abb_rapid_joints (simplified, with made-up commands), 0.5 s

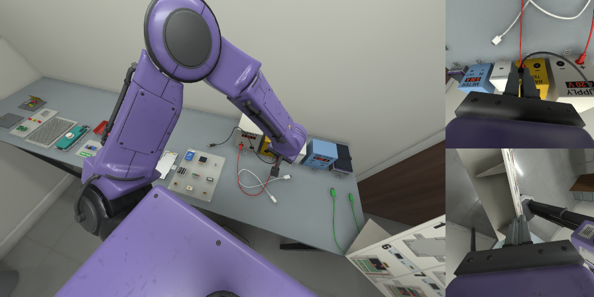R joints 152 58 5 62 7 -147 -31, 376 -596 282, -47 17 -87, -81 30 50, 2. L joints 138 -3 38 107 -59 -38 90, 496 8 134, 37 -3 -93, 10 99 1, 11. Torso joints 798. Base. Head 32 56. Camera 110 36 652, 47 30 -83, 53 -85 0
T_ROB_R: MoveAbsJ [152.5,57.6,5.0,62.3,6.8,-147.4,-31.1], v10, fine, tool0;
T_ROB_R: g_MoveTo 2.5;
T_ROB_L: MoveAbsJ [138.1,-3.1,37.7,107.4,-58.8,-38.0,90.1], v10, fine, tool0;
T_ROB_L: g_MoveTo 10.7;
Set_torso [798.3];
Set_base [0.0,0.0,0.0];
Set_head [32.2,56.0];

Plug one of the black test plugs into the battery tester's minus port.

T_ROB_R: MoveAbsJ [151.8,57.2,5.0,62.0,7.6,-147.6,-31.0], v10, fine, tool0;
T_ROB_R: g_MoveTo 0.0;
T_ROB_L: MoveAbsJ [134.2,-13.2,29.9,108.4,-66.3,-33.0,119.5], v150, fine, tool0;
T_ROB_L: g_MoveTo 0.0;
Set_base [0.1,0.0,0.0];
